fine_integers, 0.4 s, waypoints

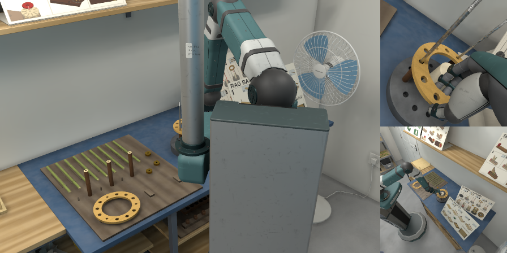R 521 296 968, -1 2 -100, 87 50 0, 23, tips 15 26 124, 25 64 126, 6 64 125. Base. Camera -846 -12 1764, 85 21 -48, 23 -97 -2
52141,29562,96825,-15717,-27054,-176,2276,1466,2625,12438,2463,6437,12622,584,6366,12542,0,0,0

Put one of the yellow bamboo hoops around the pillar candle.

52129,29570,96852,-15761,-27065,-162,3247,1477,2074,12450,2476,7109,12639,599,6980,12561,1,1,0
